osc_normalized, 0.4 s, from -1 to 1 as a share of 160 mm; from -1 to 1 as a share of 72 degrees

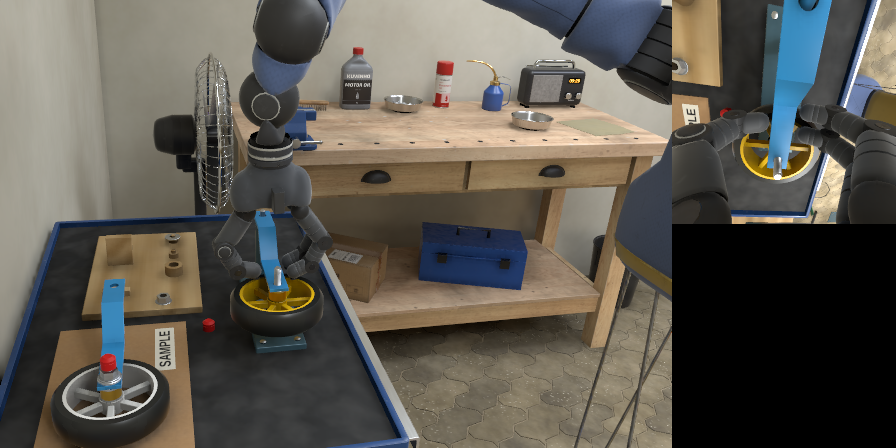R 734 -186 70, -5 -6 -100, -100 -3 5, 34, tips 0 -29 159, 15 27 160, -15 28 160. Camera 910 666 531, -27 -87 -40, -96 28 5

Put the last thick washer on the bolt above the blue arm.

[0.050, -0.086, 0.288, 0.000, 0.000, 0.000, 0.75, 0.000, 0.063, -0.028, 0.000, -0.055, -0.020, 0.000, -0.052, -0.020]
